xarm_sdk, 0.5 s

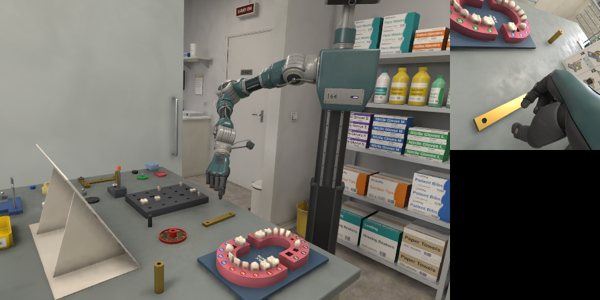R 346 -355 90, 2 1 -100, 98 18 2, 14, tips 15 26 125, 15 67 126, 7 43 74, -10 40 66, -22 39 59. Base. Camera 1257 -7 459, -92 -34 -21, -36 93 4
arm.set_servo_cartesian([345.7, -354.7, 89.8, 178.8, -0.5, 100.6])
arm.set_gripper_position(128)
arm.move_thumb(14.7, 26.0, 124.8)
arm.move_index(15.1, 67.4, 125.8)
arm.move_middle(6.6, 43.4, 74.1)
arm.move_ring(-9.8, 40.0, 65.8)
arm.move_little(-21.6, 39.5, 59.2)
base.move(0.0, 0.0, 0.0)

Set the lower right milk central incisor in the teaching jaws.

arm.set_servo_cartesian([265.2, -473.0, 88.8, 179.0, -0.2, 64.4])
arm.move_thumb(14.6, 25.8, 124.8)
arm.move_index(14.9, 67.1, 125.8)
arm.move_middle(6.5, 43.1, 73.6)
arm.move_ring(-9.9, 39.9, 65.6)
arm.move_little(-21.4, 39.5, 58.5)
base.move(-0.1, 0.0, 0.0)
